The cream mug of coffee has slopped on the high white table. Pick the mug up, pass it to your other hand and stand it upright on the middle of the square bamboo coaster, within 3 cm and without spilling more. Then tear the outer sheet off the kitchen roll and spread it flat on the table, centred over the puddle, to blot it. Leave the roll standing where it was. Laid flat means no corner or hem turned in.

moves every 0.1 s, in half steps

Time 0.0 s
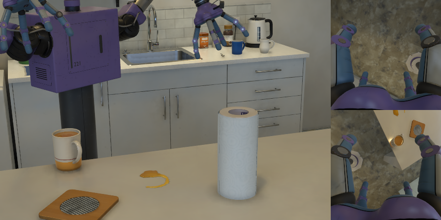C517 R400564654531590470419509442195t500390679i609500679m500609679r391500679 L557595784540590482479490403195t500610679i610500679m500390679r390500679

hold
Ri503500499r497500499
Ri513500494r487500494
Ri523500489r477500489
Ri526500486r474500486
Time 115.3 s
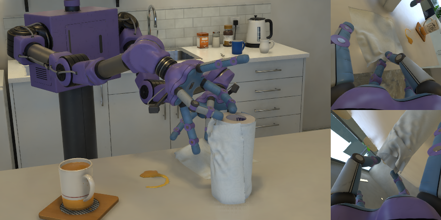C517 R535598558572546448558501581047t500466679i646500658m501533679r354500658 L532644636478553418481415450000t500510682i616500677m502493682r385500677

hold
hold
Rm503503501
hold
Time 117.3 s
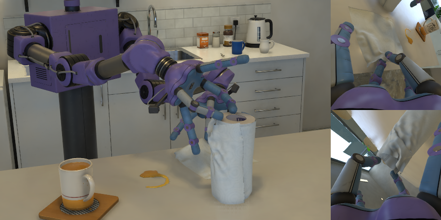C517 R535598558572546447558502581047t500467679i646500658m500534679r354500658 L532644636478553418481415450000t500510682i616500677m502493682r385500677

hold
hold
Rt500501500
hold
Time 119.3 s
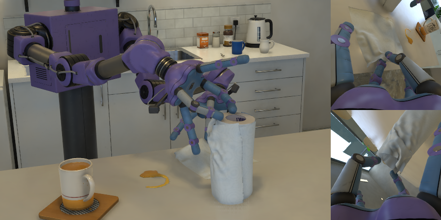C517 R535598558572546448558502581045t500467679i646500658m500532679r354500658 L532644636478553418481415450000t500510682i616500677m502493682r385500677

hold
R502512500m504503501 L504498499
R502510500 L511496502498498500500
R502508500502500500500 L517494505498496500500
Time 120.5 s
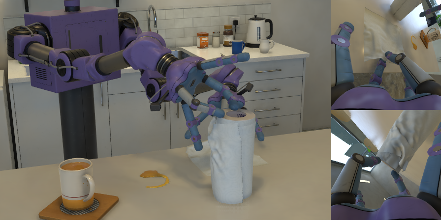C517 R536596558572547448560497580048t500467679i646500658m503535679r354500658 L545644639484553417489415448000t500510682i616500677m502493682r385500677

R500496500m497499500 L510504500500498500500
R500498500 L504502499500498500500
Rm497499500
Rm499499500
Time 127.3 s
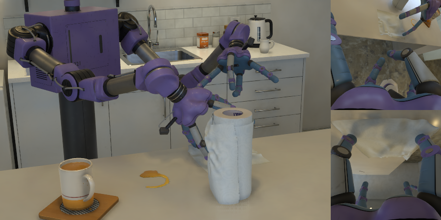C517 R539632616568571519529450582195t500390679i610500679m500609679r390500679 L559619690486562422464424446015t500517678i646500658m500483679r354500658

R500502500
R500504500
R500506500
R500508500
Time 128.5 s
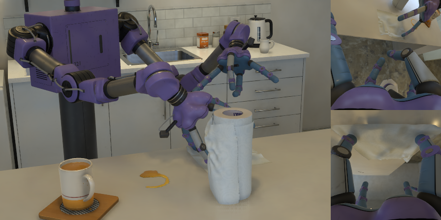C517 R539635616567571519529450582195t500391679i609500679m500609679r390500679 L559619690486562422464424446015t500517678i646500658m500483679r354500658

R500500500t500499500
hold
hold
R500502500
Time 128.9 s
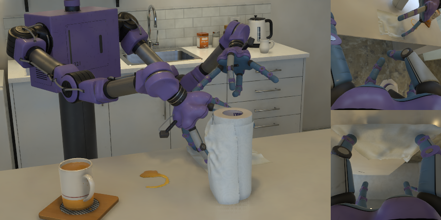C517 R539635615568571519529450582195t500390679i610500679m500609679r390500679 L559619690486562422464424446015t500517678i646500658m500483679r354500658

R500502498t500500499
R493504495
R482506491t500499499
R469506485
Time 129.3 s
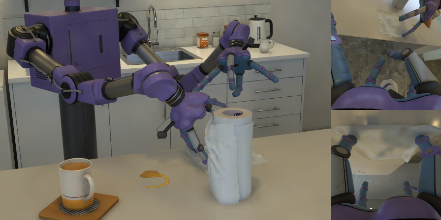C517 R537635614568571519529450582195t500391679i609501679m500609679r390500679 L559619690486562422464424446015t500517678i646500658m500483679r354500658

R460506478
R453506475i502498499
R451506474t500498499
R449506472t500497499
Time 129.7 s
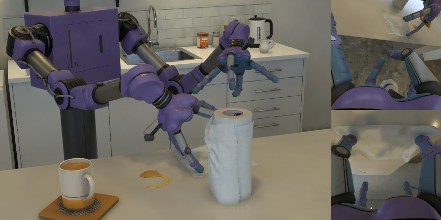C517 R527635609568571519529450582195t500391679i608501679m500609679r390500679 L559619690486561422464424446015t500517678i646500658m500483679r354500658

R451506472
R455506473i503497499
R460506478
R469506485i503497499
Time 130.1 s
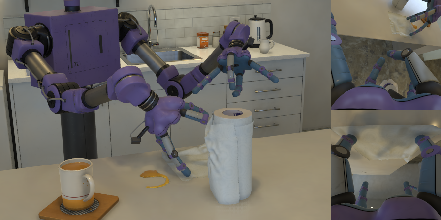C517 R518635604568571519529450582195t500390679i609501679m500609679r390500679 L559619690486561422464424446015t500517678i646500658m500483679r354500658

R480506489i503497499
hold
hold
Rt500497500i503497499
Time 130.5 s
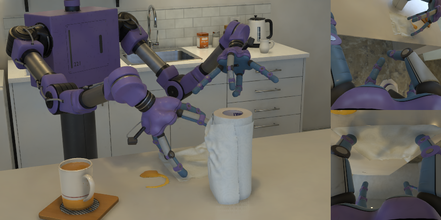C517 R517635603568571519529450582195t500391679i610501679m500609679r390500679 L559619690486562422464424446015t500517678i646500658m500483679r354500658

hold
R498508498i503496499
R493508495i502497499
R485508492
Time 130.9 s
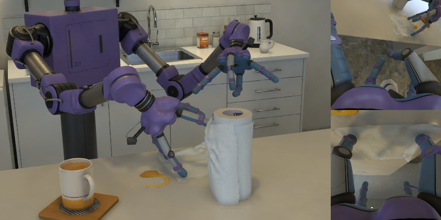C517 R516635603568571519529450582195t500390680i610500679m500609679r390500679 L559619690486562422464424446015t500517678i646500658m500483679r354500658

R471508485
R460508478
R451508472t500497498
R446508470
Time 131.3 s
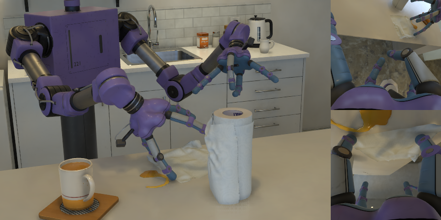C517 R508635598568571519529450582195t500390679i610500679m500609679r390500679 L559619690486561422464424446015t500517678i646500658m500483679r354500658

R442508469
R440508468t500498499
R440508468
R440508468
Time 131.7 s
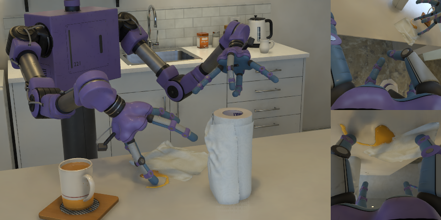C517 R495635592568571519529450582195t500390679i609500679m500609679r390500679 L559619690486561422464424446015t500517678i646500658m500483679r354500658

R442508467
R442510469
R449510472
R455510475
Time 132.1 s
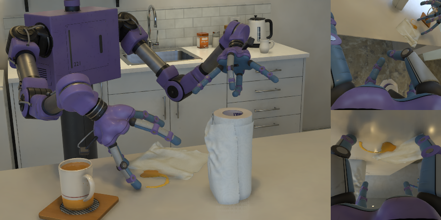C517 R484635586568571519529450582195t500390679i609500679m500609679r390500679 L559619690486561422464424446015t500517678i646500658m500483679r354500658

R466508481i503496499
R478508488
R489508494
Ri504496499
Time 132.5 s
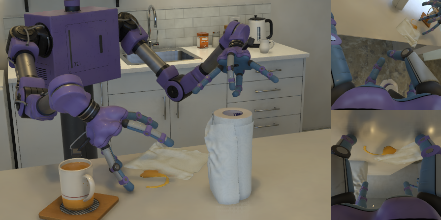C517 R481635584568571519529450582195t500390679i609500679m500609679r390500679 L559619690486562422464424446015t500517678i646500658m500483679r354500658

hold
hold
R498506500 L493506495498502502500t500509500m500491500
R496500501i504496498 L482512489496506503500
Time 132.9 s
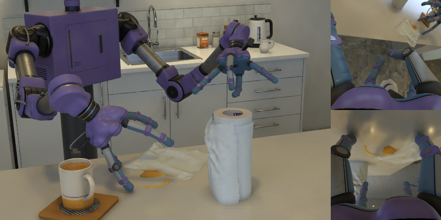C517 R480635584568571519529450582195t500389678i610499679m500609679r390500679 L558620690485561422465423447022t500522678i646500658m500480679r354500658

R494490499500500498500t500498500 L468522477493510505500
R492476499 L454530467488516510500
R484462503t500502501i499501500 L440540459484520513500m500498500
R474454504500502500500i497503501 L432546455482522513500
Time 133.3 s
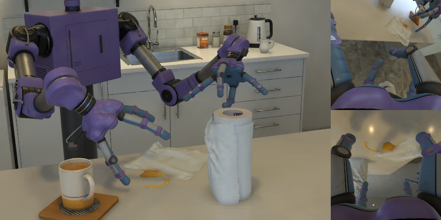C517 R478629584568571519529450582195t500389679i612497678m500609679r390500679 L546627682471552420464416459033t500526678i646500658m500474679r354500658

R459452507500506502500 L427550451482524515500
R449450511500508502500i498502501 L427550451480524515500
R438448515500510500500 L427550451480524515500
R429450514500510502500 L427550449482524515500
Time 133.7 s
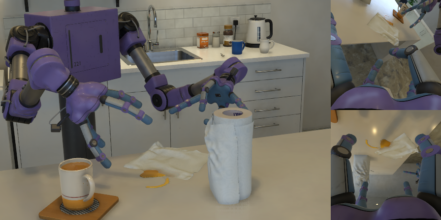C517 R466618586568572513536451580195t500390679i610500679m500609679r390500679 L530637671451536421468408478034t500526678i646500658m500473679r354500658

R424456507502510502500 L429546449482524515500
R422464497502510502500 L431546451482522513500
R416476486500510502500 L437542452484518513500
R415486478500510502500 L443536451488516510500
